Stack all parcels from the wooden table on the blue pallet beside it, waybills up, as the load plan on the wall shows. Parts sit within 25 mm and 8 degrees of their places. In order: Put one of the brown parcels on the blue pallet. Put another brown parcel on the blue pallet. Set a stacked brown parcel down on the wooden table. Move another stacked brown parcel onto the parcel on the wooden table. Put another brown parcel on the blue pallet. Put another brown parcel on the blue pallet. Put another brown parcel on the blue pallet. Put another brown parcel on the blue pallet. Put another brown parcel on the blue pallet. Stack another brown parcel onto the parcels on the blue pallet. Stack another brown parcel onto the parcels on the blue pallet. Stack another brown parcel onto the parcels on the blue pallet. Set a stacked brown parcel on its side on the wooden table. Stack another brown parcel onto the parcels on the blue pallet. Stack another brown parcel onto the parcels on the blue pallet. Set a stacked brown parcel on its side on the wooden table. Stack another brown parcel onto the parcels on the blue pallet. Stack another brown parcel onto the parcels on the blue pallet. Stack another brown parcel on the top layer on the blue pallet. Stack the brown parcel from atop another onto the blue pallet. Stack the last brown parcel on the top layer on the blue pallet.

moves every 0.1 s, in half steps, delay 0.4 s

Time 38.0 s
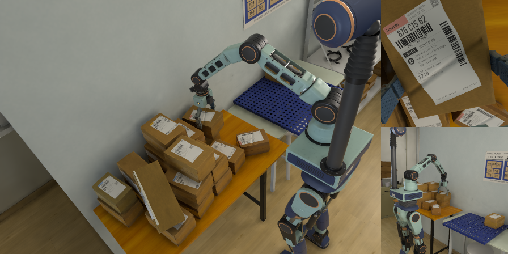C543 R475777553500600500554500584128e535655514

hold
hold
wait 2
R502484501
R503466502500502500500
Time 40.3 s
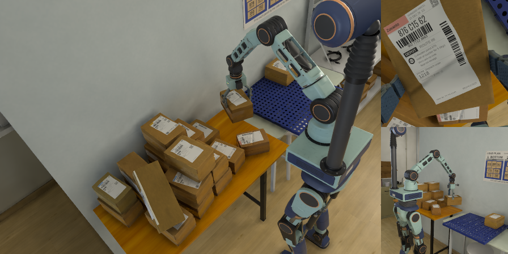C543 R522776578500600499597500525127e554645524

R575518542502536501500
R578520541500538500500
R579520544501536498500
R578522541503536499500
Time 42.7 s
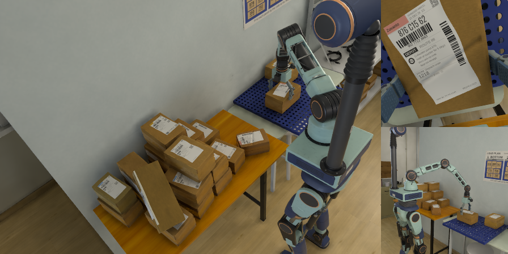C543 R587801613500600500569500428127e579670551

R500498500
hold
hold
hold
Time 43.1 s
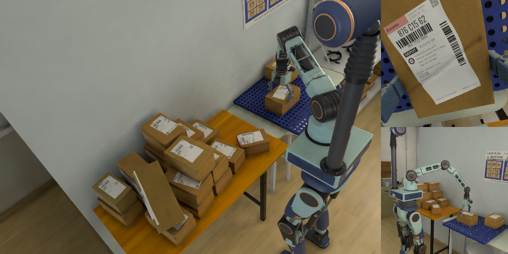C543 R586804613500600500569500428127e579672551

R500500500500500500511
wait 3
R500500500
R500486500
R501470498
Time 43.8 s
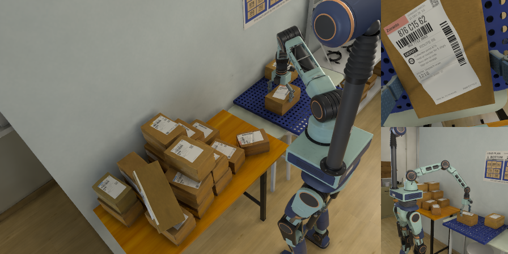C543 R586804614500600500569500428138e579672551

R486456487500496500500
R467454474502492501500
R446456457503486499500
R431460444503480499500
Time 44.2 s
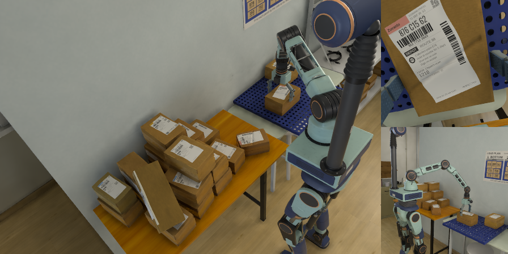C543 R586802614500600500569500428138e579671551

R421462438504478500500
R420462435504478500500
R420460435503478499500
R419460437504476498500
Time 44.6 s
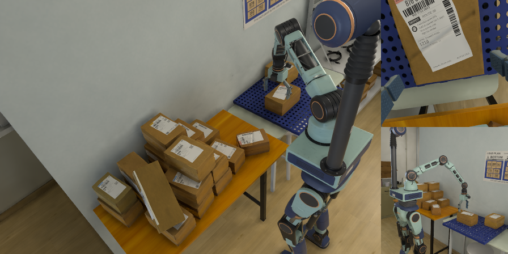C543 R576791605500600502576502435138e573657543

R422462439505476499500
R422462436504476500500
R420462435503476499500
R422464439503478499500
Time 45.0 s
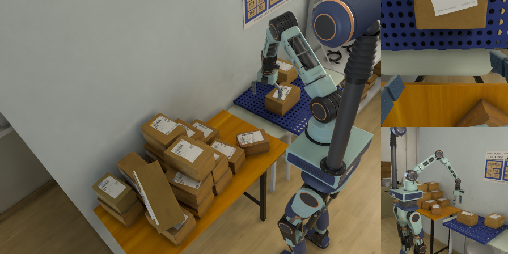C543 R560783592499600506585504448138e567647534

R422462439504476500500
R422460436504474500500
R420462435504474500500
R418462434504476500500
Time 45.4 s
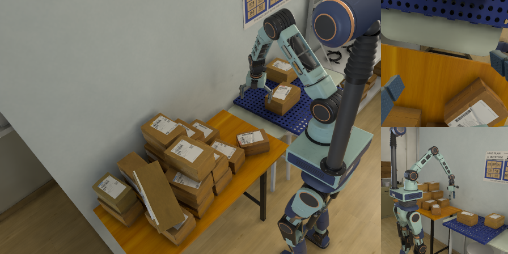C543 R543775578499599510593505464138e560637520

R419462437504476500500
R422460436504476500500
R423462437504476500500
R421462438504474500500
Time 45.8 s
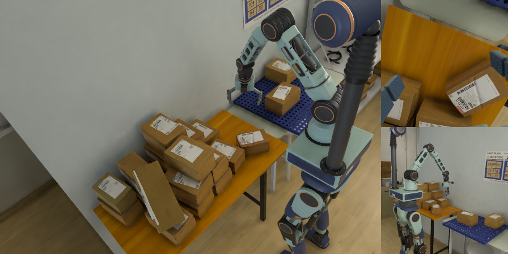C543 R525766564496599514598506483138e556630506

R419462437504474500500
R420462435504474500500
R420462435504476500500
R419462437505476499500
